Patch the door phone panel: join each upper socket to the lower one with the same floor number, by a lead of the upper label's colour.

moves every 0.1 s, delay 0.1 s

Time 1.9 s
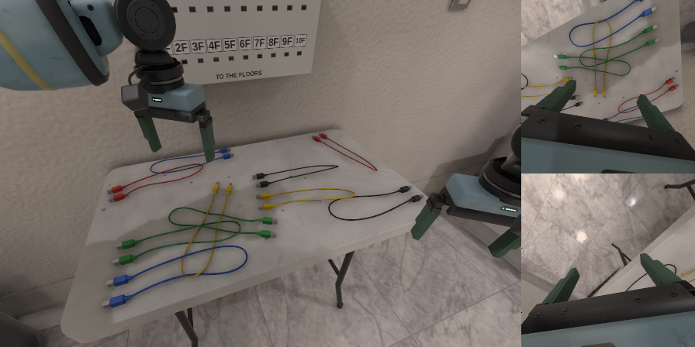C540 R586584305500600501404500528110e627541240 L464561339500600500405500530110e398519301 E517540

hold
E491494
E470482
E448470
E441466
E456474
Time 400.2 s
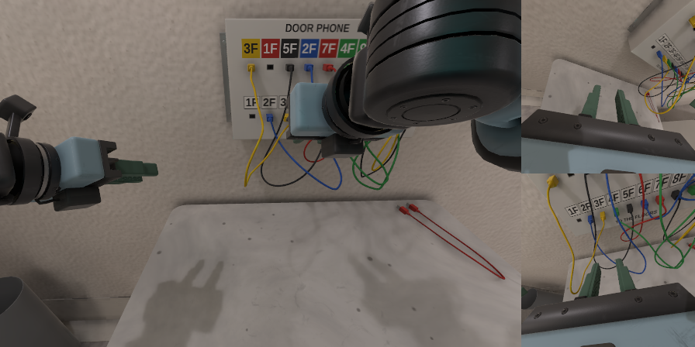C531 R520531328488556582599506511028e603512274 L455549329537550578589458484028e367549258 E502531

R506537474498496502500e518518497 L505525493498491508500
R504546487501496499500 L505527493498490508500
R501550498503496496500 L506529494498490508500
R499550505504496494500 L508530494498491507500
R495548511505496492500 L508531494497491507500
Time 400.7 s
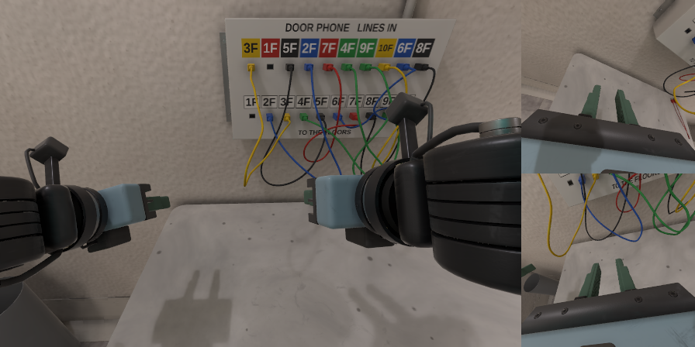C531 R523551316480556580598508519028e611522273 L457563325515556581596472502028e375553269 E502531

R493545515506496491500 L508531494497491508500e526509523
R493537516505497492500 L508527495497493507500e522507519
R494529514504497494500 L507521497498494505500e518502515
R495519510503498496500 L504515498498496503500e511497509
R497512506502499498500 L503509498499498502500e505497505
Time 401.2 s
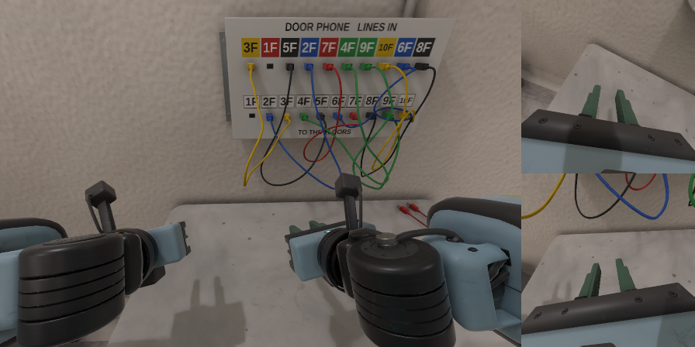C531 R520573323482551584596492525028e606533279 L461578322496561579597484517028e387557279 E502531

R498505503 L501504499e502497502
hold
hold
hold
hold
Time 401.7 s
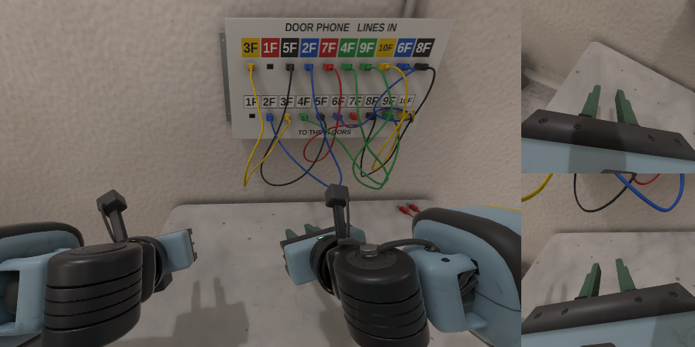C531 R519577325483550585596490526028e605535281 L462580322493561579597486519028e389556280 E502531

B500498500
B500496500
B501493500
B501491500
B502488500
B502486500
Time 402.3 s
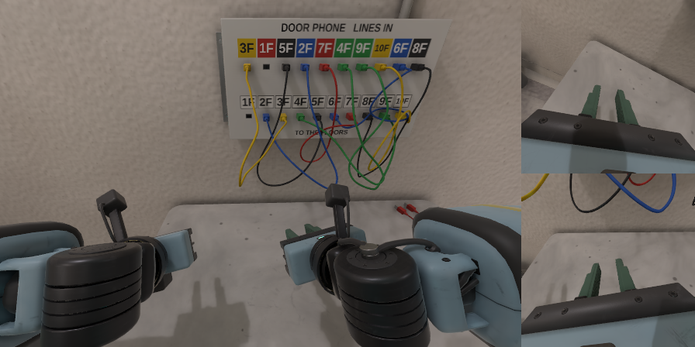C531 R519576325483550585596490526028e605535281 L462580322493561579597486519028e389556280 E502531

B502483500
B502481500
B503478500
B503476500
B503474500
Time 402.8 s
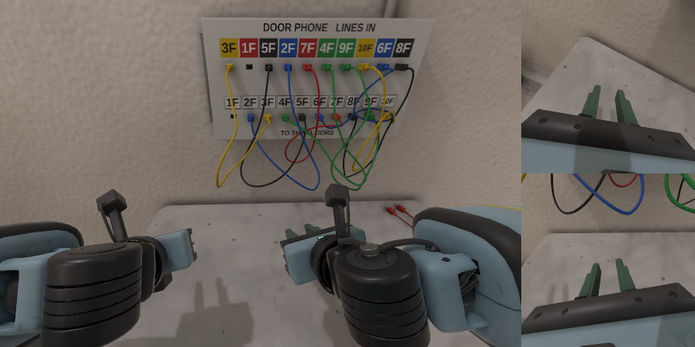C531 R519576325483550585596490526028e605535281 L462580322493561579597486519028e389556281 E502531

B504473500
B504471501
B504468501
B504467500
B505466500
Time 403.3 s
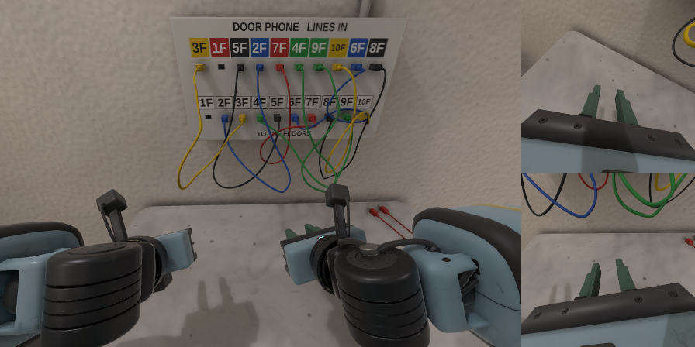C531 R519576325483550585596490526028e605535280 L462580322493561579597486519028e389556280 E502531

B505464500
B505463500
B505462500
B505462500
B505461500
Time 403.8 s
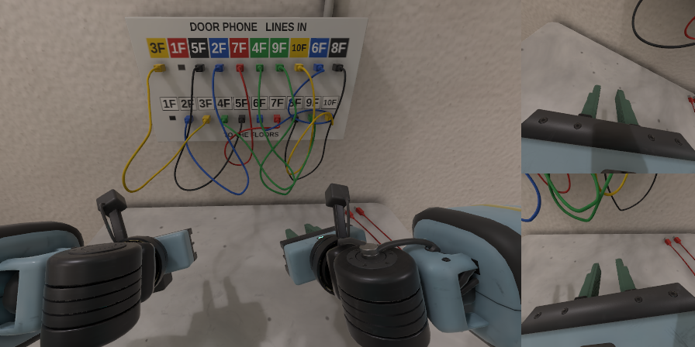C531 R519576325483550585596490526028e605535281 L462580322493561579597486519028e388556280 E502531

B505461500
B505461501
B505460501
B505460500
B505461500
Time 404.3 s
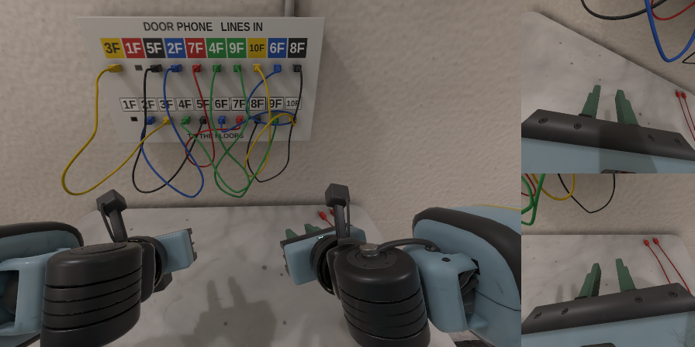C531 R519576325483550585596490526028e605535281 L462580322493561579597486519028e389556280 E502531

B505461500
B505462500
B505463500
B504465500
B504465500
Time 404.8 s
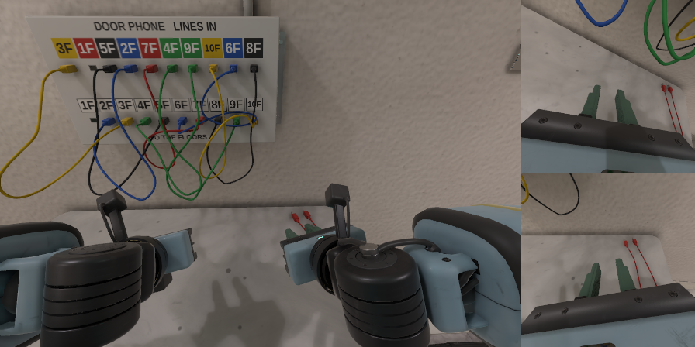C531 R519576325482550585596490526028e607535281 L462580322493561579597486519028e391556281 E502531

B504467501
B505468501
B504470500
B504472500
B503474500
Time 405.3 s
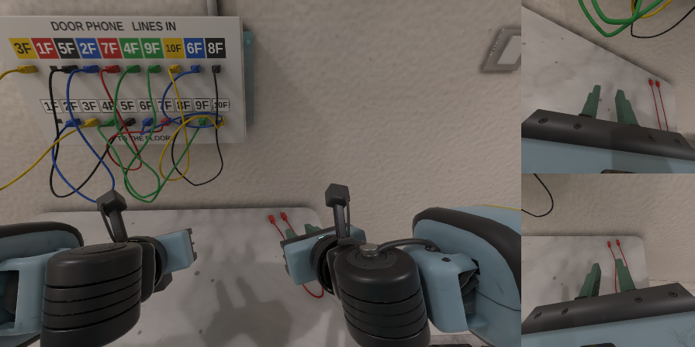C531 R519576325482550585596490526028e606535281 L462580322493561579597486519028e390556281 E502531

B503476500
B503478500
B503480500
B502482500
B502484500
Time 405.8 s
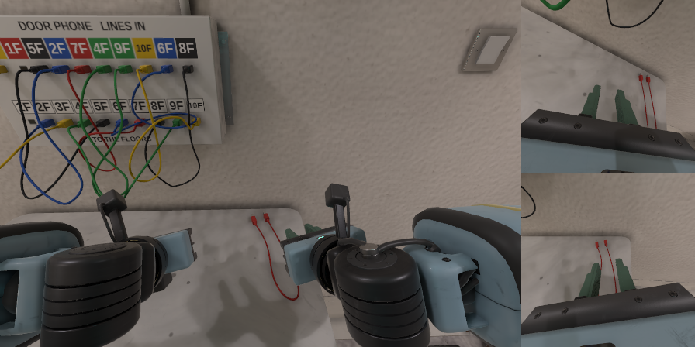C531 R519576325482550585596490526028e605535281 L462580322493561579597486519028e388556280 E502531

B502487500
B501490500
B501493500
B501495500
hold
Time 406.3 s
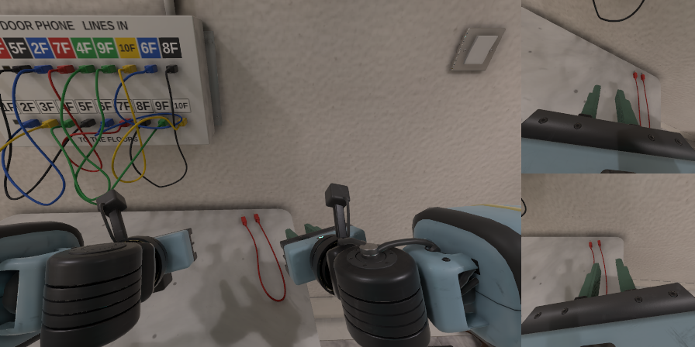C531 R519576325482550585596490526028e605535281 L462580322493561579597486519028e389556280 E502531

hold
hold
hold
hold
R495504512 L503502503501499501500
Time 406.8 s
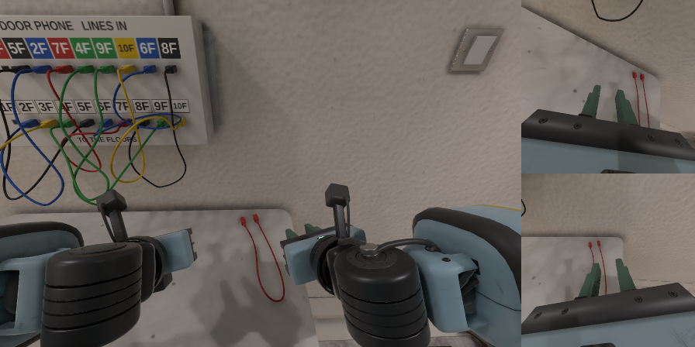C531 R519576325483550585596490526028e605535281 L462580322493561579597486519028e389556281 E502531

R489508524499498500500 L506505507503499501500e508497506
R485515534497496500500 L509508511504499502500e512491509
R482521539497494502500 L510509513504498504500e514491511
R480525541497493504500 L510509514504498505500e517489512
R481527541498493504500 L509509514503498505500e517488511
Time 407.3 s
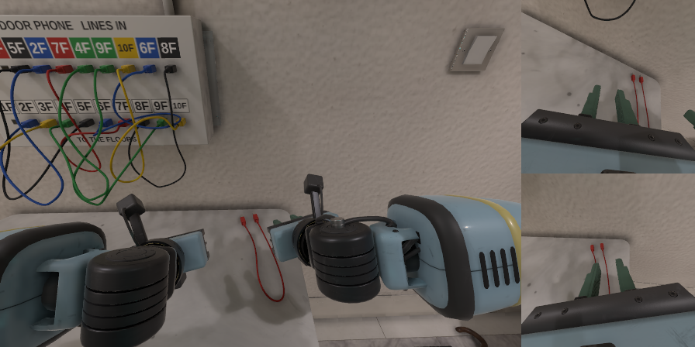C531 R513582339478553582595492531028e600539284 L465583326489557582597489521028e394554284 E502531

R483528540500495504500 L509509514502498505500e519487511
R485528538502498504500 L510508513501498504500e520486511
R489528530502500503500 L509507511500498502500e516490508
R492524521 L508505508500499501500e514492506
R495517512 L506503505500499501500e509494504
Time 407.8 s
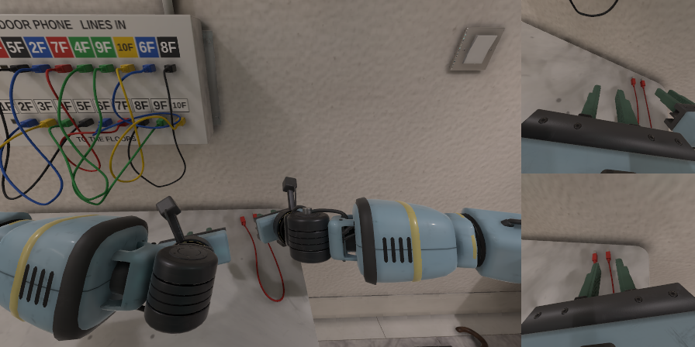C531 R504597360469551580593498537028e591550288 L470588333482553583597496524028e404547290 E502531

R497514506 L504503503e508494503
hold
R500503500
hold
hold
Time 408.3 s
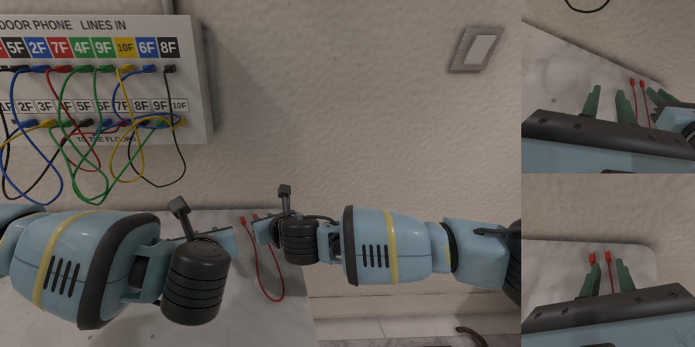C531 R503603363469550580593498537028e587554288 L472589335480552583597497525028e407544291 E502531

hold
hold
R499500500
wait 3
R496503509500501500500
R491507518500502501500
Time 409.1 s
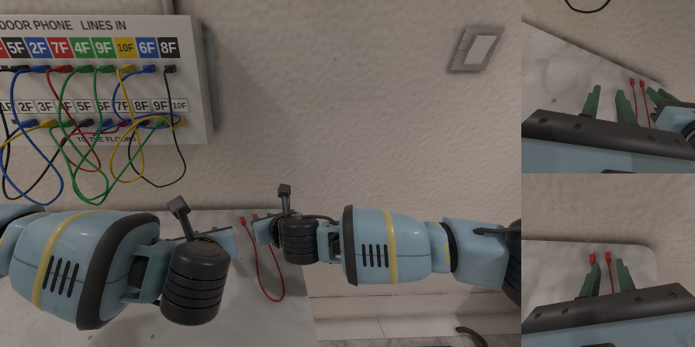C531 R502603363469550581593498537028e587554288 L472589335480552583597497525028e407544291 E502531

R488514523500503501500
R488520524500503501500
R491521518500502501500
R496517510
R499512504
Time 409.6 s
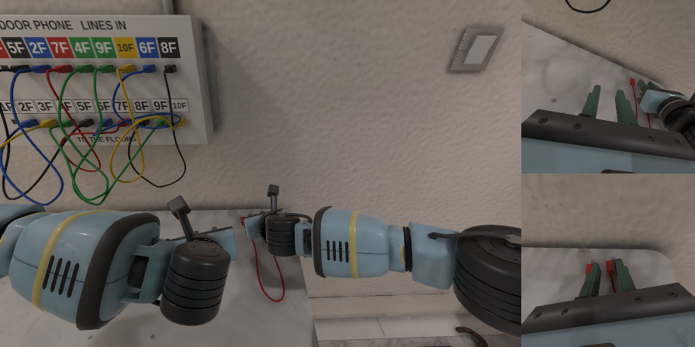C531 R497611374472550582594500533028e575560290 L472589335480552583597497525028e407544291 E502531

R499507501
hold
hold
R500504500499500500472
R500503501
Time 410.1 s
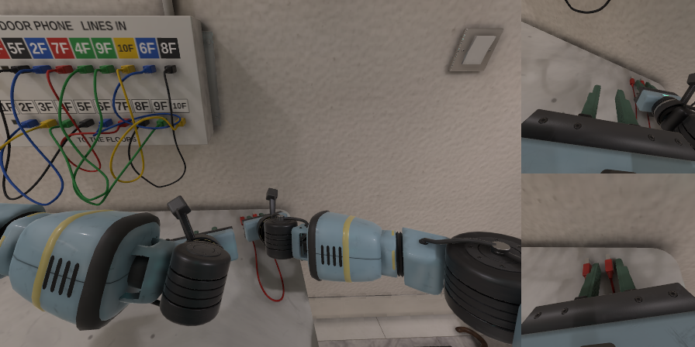C531 R497613376471549582594500533028e574563290 L472589335480552583597497525028e407544291 E502531

hold
R498503500
hold
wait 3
R503491501498500501500 L503501500500501501500
R509481503497500502500 L509503499501503503500e511491504
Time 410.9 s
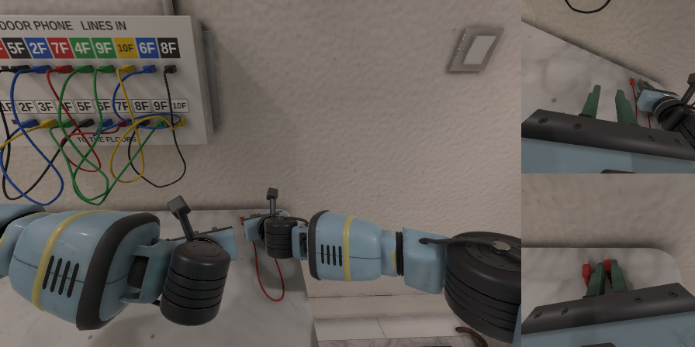C531 R497613376472550582595500532012e574563290 L472589335480552583597497525028e407544291 E502531

R522475508494500504500 L522508499502506506500e527484508
R532476509491500506500 L533512503502507507500e539484510
R534474509492504505500 L534514516501503503500e538495509
R530475506494510502500 L528515528500498498500e529508507
R524473502496514500500 L519516536500495496500e523515505
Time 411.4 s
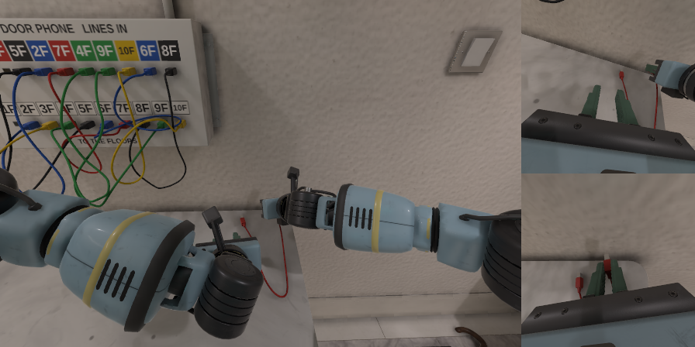C531 R508603379469556577595510531012e583552290 L483594336483548586598504517028e421540295 E502531

R520471500497515500500 L513515539500494496500e522516504
R516474499498514501500 L508513534499494497500e517513502
R514481498499511502500 L505512527499495498500e514511501
R510486499500507502500 L502507519500497499500
R506493499500505501500 L501506512500498500500
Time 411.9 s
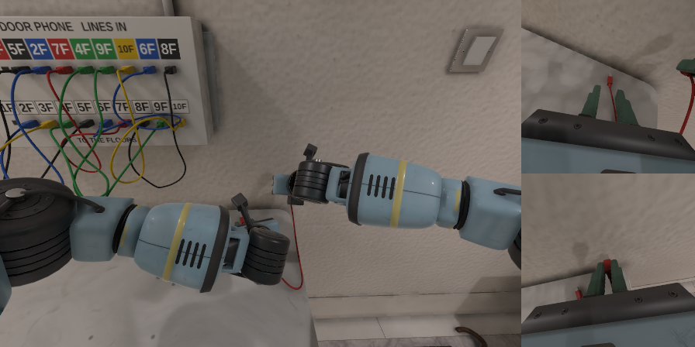C531 R520588379487560579599514505012e587543289 L492602356477550583596499528028e433547297 E502531

R502496500 L500502506
hold
hold
L498503510500497500500
R500500500 L495508521500494500500
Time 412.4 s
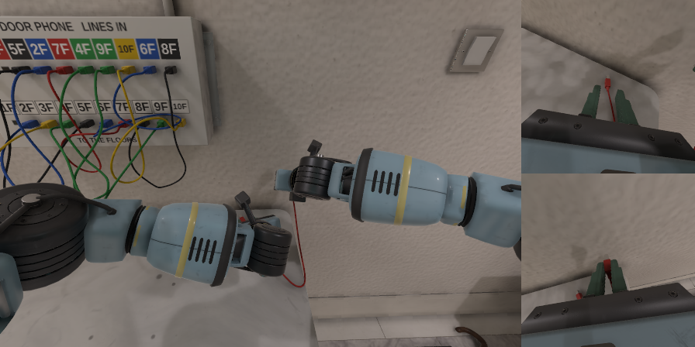C531 R521586379490560580599515501012e587542289 L492603359475550583596499529028e435548297 E502531

L493517528499492501500
L493523529499491501500
L495523521500494501500
L497519511500497500500
L498513504
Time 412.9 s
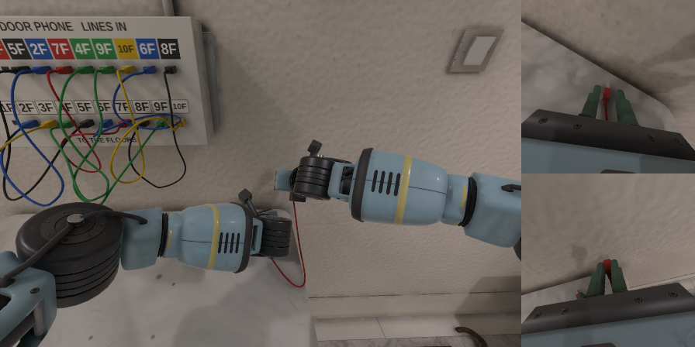C531 R521586379490560580599515501012e587542289 L489611371464551579591500541028e444556296 E502531

L499508501
L499505501500500500500
hold
hold
L500503501500500500472
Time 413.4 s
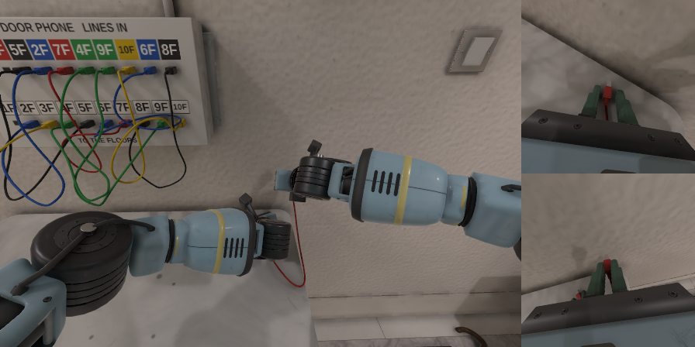C531 R521586379490560580599515501012e587542289 L489615373463550578590500543028e446559296 E502531

L500502501
hold
hold
hold
hold
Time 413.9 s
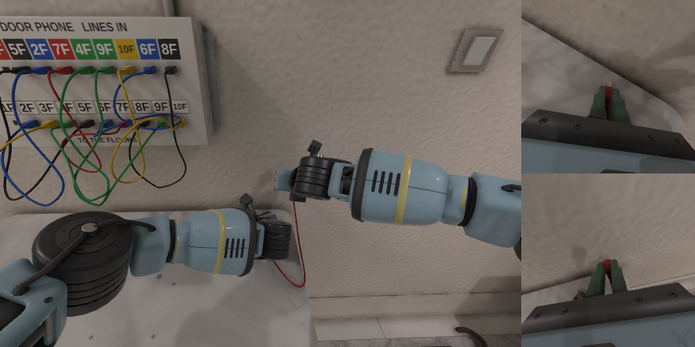C531 R521586379490560580599515501012e587542289 L489615373462549578590501543012e446559296 E502531

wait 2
R497491494499500502500 L498494496499503496500
R494481487499500504500 L496487492499505492500
R491471481499501506500 L492483487500507488500e460482503
R490467476498501508500e510483495 L491487482499508486500
R490465475498500508500e510480494 L490489481498509485500
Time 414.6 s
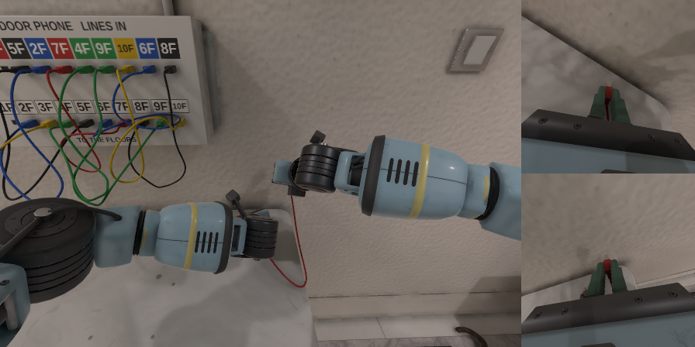C531 R519576373487560579598522500012e590538288 L486610368476554580593489535012e435554297 E502531

R489464475498500508500 L491490481497509484500
R489465475498501508500 L491493481497508484500
R488465475498501508500 L490495480496508485500
R488465476498501507500 L490494480496508485500
R489464476498501508500 L490494480495508485500
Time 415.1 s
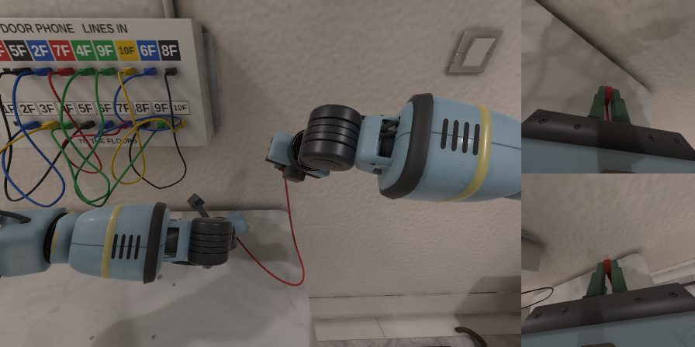C531 R513557359478560577593537498012e594530285 L481606358506562578590463523012e410551292 E502531

R489464475499500508500 L490495480494507485500
R489465475499500508500e501483494 L490495480494507485500
R488464475498501508500e499481494 L490495479493507485500e466498479
R488464475498501507500e498482494 L490495479492506485500
R489464475498501507500e498482494 L490495480491506486500
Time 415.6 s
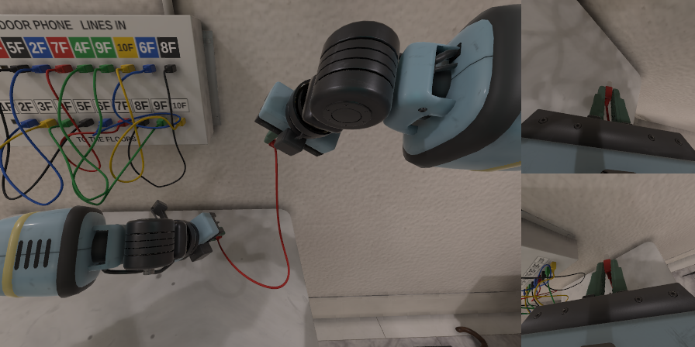C531 R506536345470558576587550495012e596520281 L476602346534565568579441517012e389550281 E502531

R489465475498501508500 L489497479491506486500
R489465475498501508500 L489497478490505487500
R489465476498501508500 L489497478489505487500
R491470480498501506500 L491496482491504489500
R493478485499500505500 L493497486493503492500
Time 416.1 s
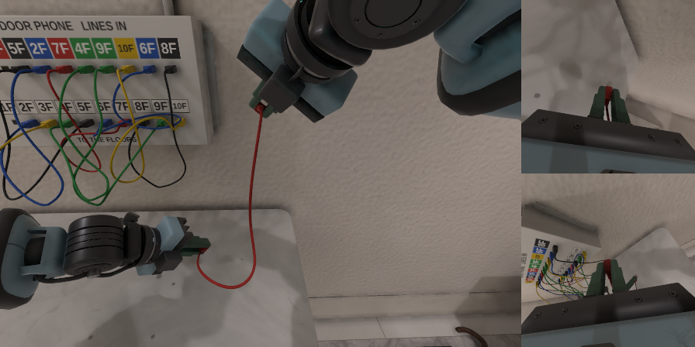C531 R501518331464556574578562492012e594511278 L470600335556565551564427523012e375549268 E502531

R496487491500500503500 L497499492495502496500
hold
hold
L500501500
hold
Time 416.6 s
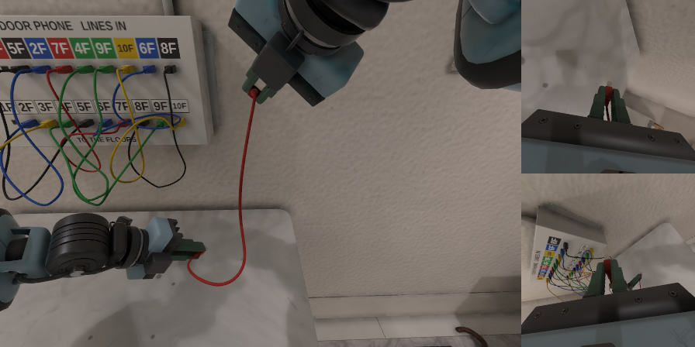C531 R499513328462555574576564491012e592509277 L468600332561565546560425526012e372547265 E502531

hold
hold
hold
B500502503
B500508510
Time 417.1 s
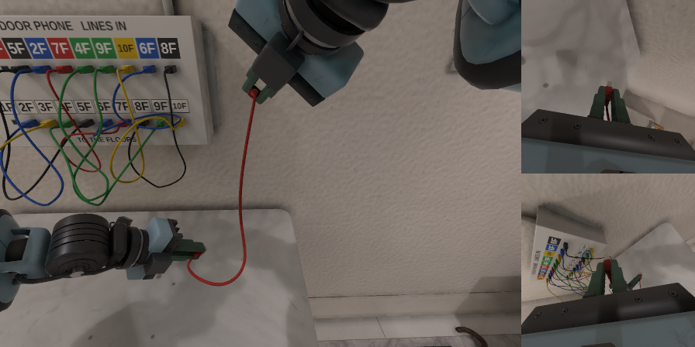C531 R499513328462555574576564491012e592509277 L468600331560565546561425526012e372548265 E502531

B500514519
B499520528
B499526535
B499530540
B499533544
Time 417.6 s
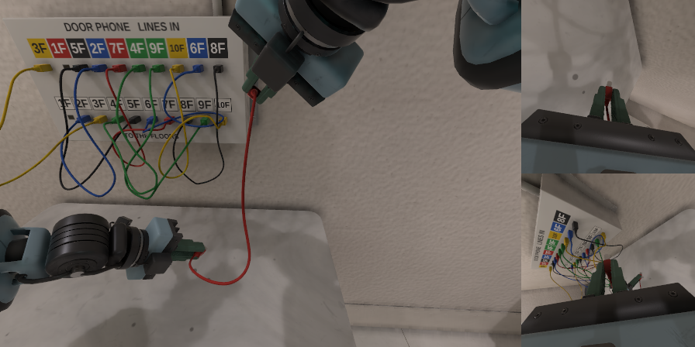C531 R499513328462555574576564491012e595509276 L468600332560565546561425526012e374548267 E502531

B498534546
B498534546
B498532543
B499529540
B499525534
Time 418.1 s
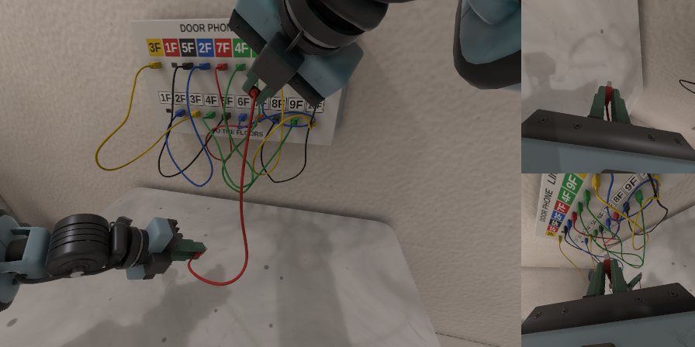C531 R499513328462555574576564491012e595509276 L469600332561565546560425526012e375548267 E502531

R501500500 B499520527
B500514519
B500507510
hold
hold
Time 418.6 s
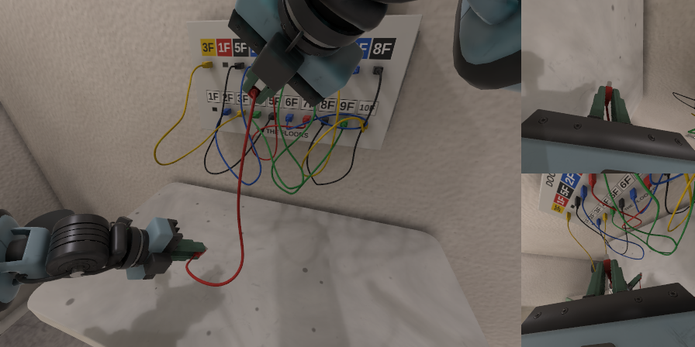C531 R499513328462555574576564491012e593509277 L469600331561565546560425526012e372548265 E502531

hold
hold
hold
hold
hold
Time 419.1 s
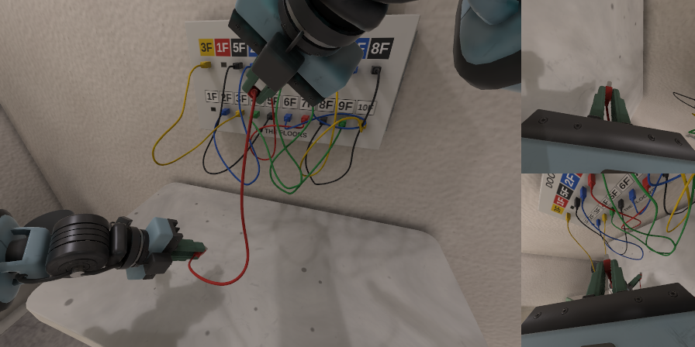C531 R499513328462555574576564491012e592509277 L469600331561565546561425526012e372548265 E502531

hold
hold
hold
hold
R493494508501502504500 L489492502502499497500
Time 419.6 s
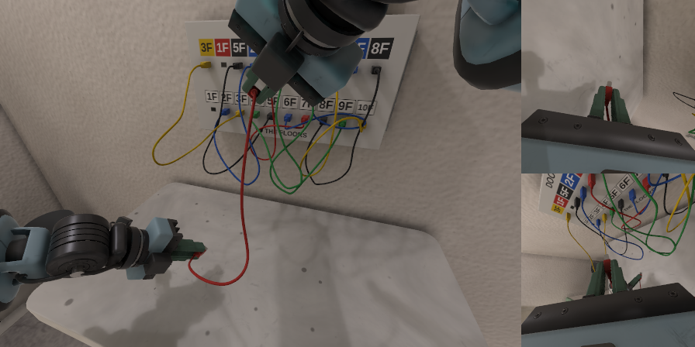C531 R499513328462555574576564491012e592509277 L468600332561565546561425526012e372548265 E502531

R485487518502505507500 L478483505504499494500
R478481525503507510500 L467476507505499491500
R476478528504508513500 L462471509506498489500
R477478528504509514500 L461467510507497488500
R480479526505509514500 L462465510507498488500
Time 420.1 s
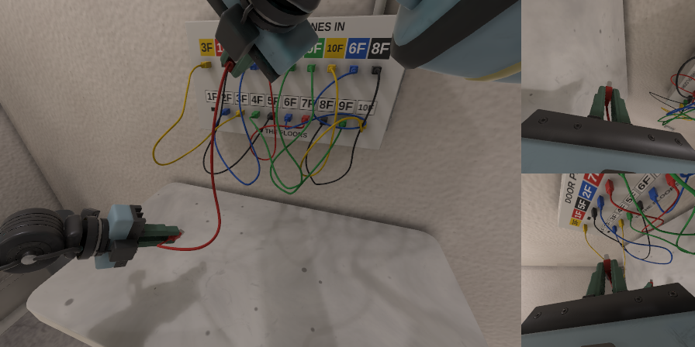C531 R490504339462545581563577487012e583508280 L454588335568551553548415521012e364547253 E502531

R482481522505509513500 L464464509506498488500
R484482521504510513500 L466461510506498487500
R486483518505509514500 L469458511506498486500
R488485516506508514500 L474455513507498486500
R490486514506508514500e482500501 L481453517507497487500
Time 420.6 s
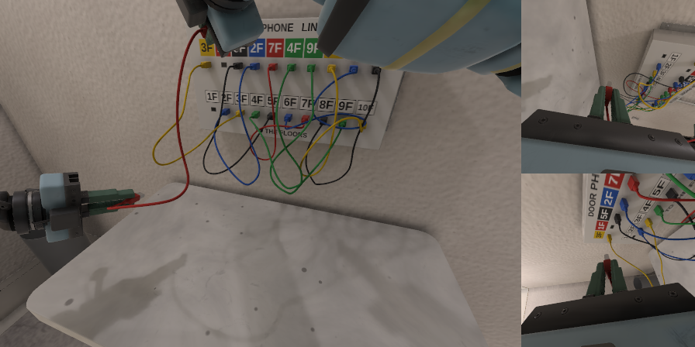C531 R480494351467529590538591485012e569508282 L435567341575527561525404512012e359549240 E502531

R490486512506508514500e483500500 L488453521506497487500
R491487511507507514500e484502501 L500457527505498488500
R492489512508507514500 L512462533505498490500
R494492518508507514500 L523469536504497493500
R496495524507506513500 L529477535503497496500
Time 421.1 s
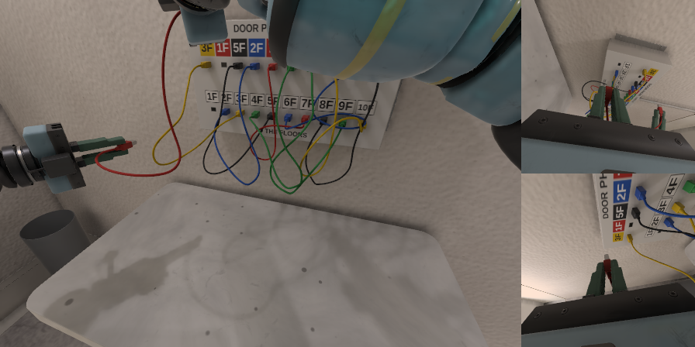C531 R475487358475509596511599494012e559509283 L435544356575504566503400503012e361550247 E502531

R500505531505504508500 L535485534502499497500
R504518536503502503500 L539492533
R504533530 L541496532
R503542518e505522509 L541498530500499500500
R503539511e506519508 L535499524
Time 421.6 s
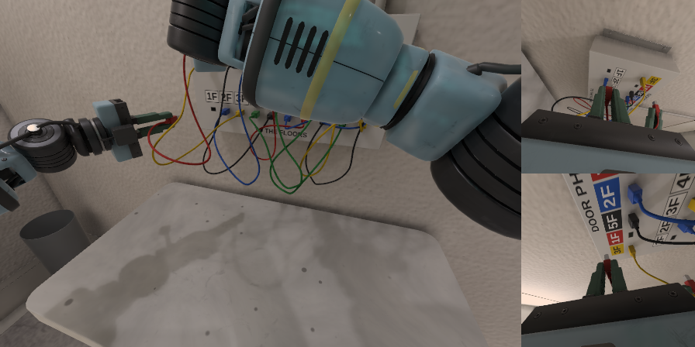C531 R476497374479500598500600500012e553518286 L455538374575500566500400500012e375548268 E502531

R502531510e505516505 L528499519
R501521508 L519500513
R502513507 L512501508
R502505504 L505500504
hold
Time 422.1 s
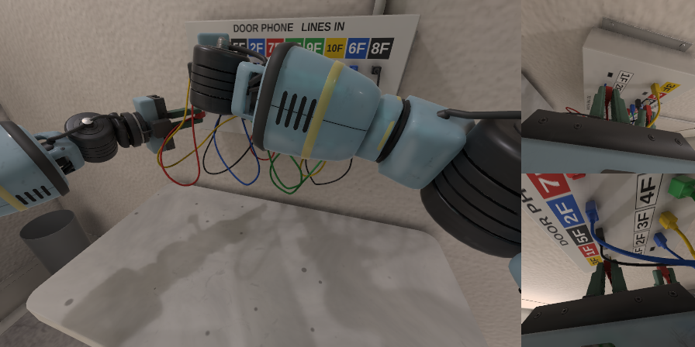C531 R477510379479500598500600500012e555525289 L467538382574500567500400500012e386546279 E502531

hold
hold
hold
L501500500
hold
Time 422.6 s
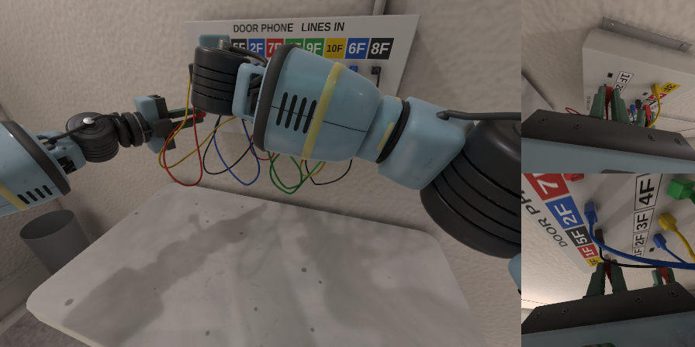C531 R477510379479500598500600500012e555526289 L467538382574500567500400500012e386547279 E502531

hold
R501500500
hold
hold
R501499504501500501500 L504500505500501501500
R502497508 L509499511
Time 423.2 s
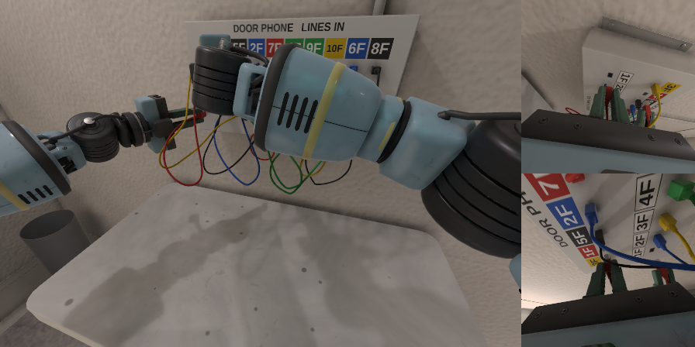C531 R477510379479500598500600500012e555526289 L467538382574500567500400500012e386546279 E502531

R503498510 L508500512
R503499509 L504500510
R501500507 L501500507500500500500
R501500505 L502500506
R502500505 L502500505
